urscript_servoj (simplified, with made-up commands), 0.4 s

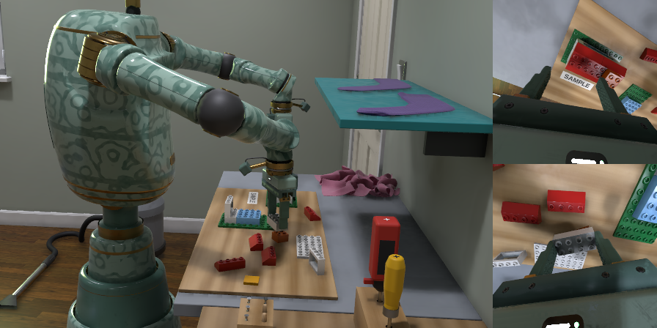R joints 79 32 -102 98 -132 86 22, 439 -136 74, 1 0 -100, -39 92 0, 63. L joints 76 55 -83 108 109 -104 100, 440 271 159, 0 1 -100, 24 -97 -1, 78. Torso joints 381. Base. Camera 432 -1426 551, -6 97 -25, 100 6 2
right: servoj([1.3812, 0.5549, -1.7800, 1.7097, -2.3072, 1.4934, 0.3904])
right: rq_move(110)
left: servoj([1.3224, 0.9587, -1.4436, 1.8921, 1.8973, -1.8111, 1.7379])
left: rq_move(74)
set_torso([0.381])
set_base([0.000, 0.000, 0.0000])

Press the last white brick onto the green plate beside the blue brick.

right: servoj([1.3246, 0.3266, -1.7221, 1.6420, -2.3925, 1.5960, 0.7896])
right: rq_move(133)
set_base([0.000, 0.000, -0.0001])
